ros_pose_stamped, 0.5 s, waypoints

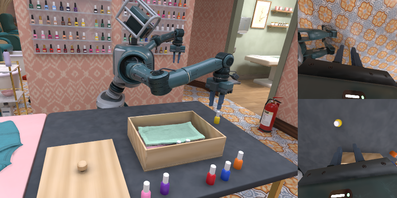R 445 -413 121, 0 -1 -100, 59 -81 0, 34. L 335 264 195, 0 0 -100, 100 0 0, 23. Base. Camera 130 -1252 457, 1 93 -36, 100 1 6
right_pose: {position: {x: 0.4451, y: -0.4127, z: 0.1214}, orientation: {x: 0.952, y: 0.307, z: -0.003, w: 0.002}}
right_gripper: {position: 0.0336}
left_pose: {position: {x: 0.3352, y: 0.2638, z: 0.1951}, orientation: {x: 0.708, y: 0.707, z: 0.001, w: 0.001}}
left_gripper: {position: 0.0231}
base: {forward: 0.0000, left: 0.0000, turn_left: 0.000}

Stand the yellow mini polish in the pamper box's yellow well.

right_pose: {position: {x: 0.4879, y: -0.3522, z: 0.0870}, orientation: {x: 0.939, y: 0.344, z: 0.001, w: 0.004}}
left_pose: {position: {x: 0.3352, y: 0.2638, z: 0.1950}, orientation: {x: 0.708, y: 0.707, z: 0.001, w: 0.001}}
base: {forward: 0.0001, left: 0.0000, turn_left: 0.000}
